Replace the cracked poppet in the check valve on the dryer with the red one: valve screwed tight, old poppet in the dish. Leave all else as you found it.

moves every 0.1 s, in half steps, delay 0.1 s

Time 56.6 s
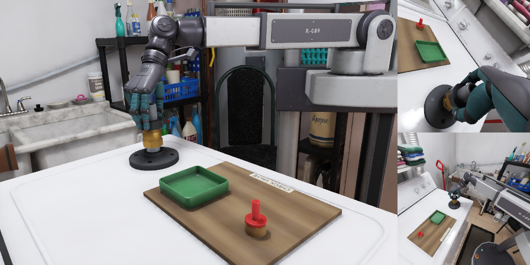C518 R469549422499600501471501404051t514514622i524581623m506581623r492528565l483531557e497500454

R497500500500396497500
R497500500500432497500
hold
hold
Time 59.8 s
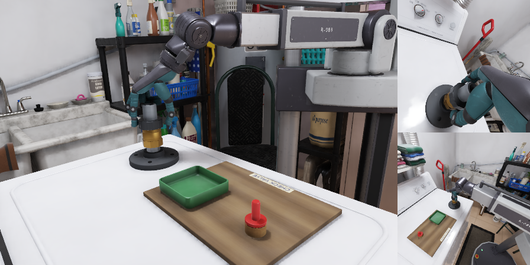C518 R469548422501600499401501516066t515507622i524588623m506588623r492531578l482532569e515500435

R496504499503610500500
R496502499503612500500
R496502499504612498500
R497504497503604497500
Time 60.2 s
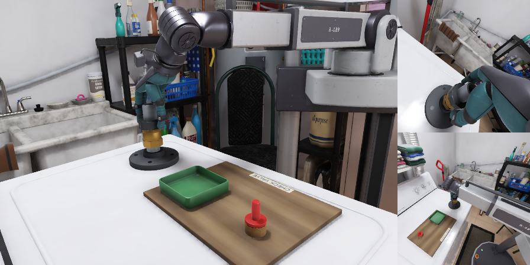C518 R469548422499600499443501582066t515507622i524588623m506588623r492531579l482532570e507500417

R497504497503566497500
hold
R498502499501504498500
hold
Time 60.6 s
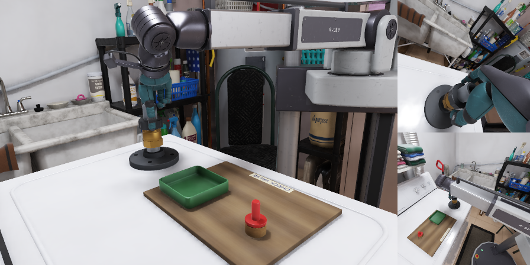C518 R469548422500600500478500598066t515507622i524588623m506588623r492531579l482532570e496500408

R497504497t500502500i500497500m500498500
Rt500505500i500494500m500495500
Rt500509500i500491500m500492500
R497504497500498500500t500511500i500490500m500490500
R497504497500496500500i500499500m500489500
